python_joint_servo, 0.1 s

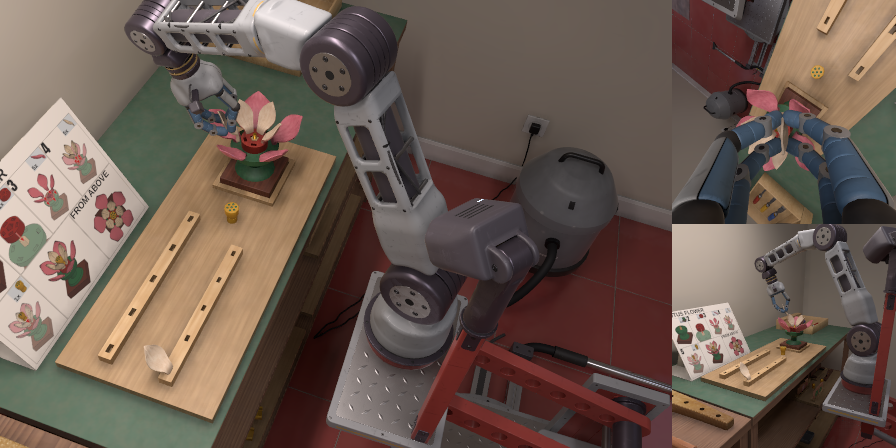R joints 15 23 89 -17 86 -40, 755 -197 251, -37 -20 -91, 80 43 -42, 0, tips 18 -8 146, 18 6 146, -18 6 146, -18 -8 147. Torso joints 352. Base. Camera 357 687 1147, 11 -62 -78, -96 -28 9
arm.servo_j([0.263, 0.405, 1.559, -0.294, 1.508, -0.690])
arm.gripper.move(0.000)
arm.move_thumb(0.018, -0.008, 0.146)
arm.move_index(0.018, 0.006, 0.146)
arm.move_middle(-0.018, 0.006, 0.146)
arm.move_ring(-0.018, -0.008, 0.147)
torso.move(0.352)
base.move(0.000, 0.000, 0.000)

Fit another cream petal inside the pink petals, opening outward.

arm.servo_j([0.322, 0.433, 1.522, -0.342, 1.478, -0.803])
arm.move_thumb(0.018, 0.005, 0.140)
arm.move_index(0.018, -0.012, 0.136)
arm.move_middle(-0.018, -0.013, 0.135)
arm.move_ring(-0.018, 0.012, 0.137)
